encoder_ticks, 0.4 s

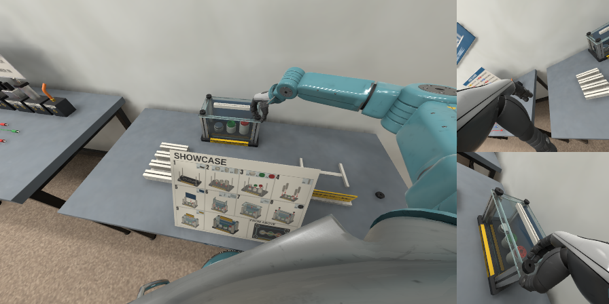R joints 82 58 -86 91 60 -51 37, 585 -332 962, 0 -1 -100, 100 9 0, 37, tips 15 21 124, 24 72 125, 6 73 125. L joints 67 70 -18 118 77 -105 34, 423 377 1213, 0 0 -100, -100 0 0, 96, tips 15 12 123, 21 -106 124, 4 -106 125. Torso joints 341. Base. Head -20 52. Camera 127 -26 1390, 58 -21 -79, -34 -94 0
2976,2707,1072,3080,2736,1471,2469,37,15,21,124,24,72,125,6,73,125,2810,2843,1844,3394,2927,853,2435,96,15,12,123,21,-106,124,4,-106,125,341,0,0,2048,1822,2639

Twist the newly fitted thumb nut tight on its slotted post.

2976,2707,1074,3075,2750,1478,2449,31,15,26,124,24,68,125,6,68,125,2810,2843,1844,3394,2927,852,2435,96,15,12,123,21,-106,124,4,-106,125,341,0,0,2048,1822,2639
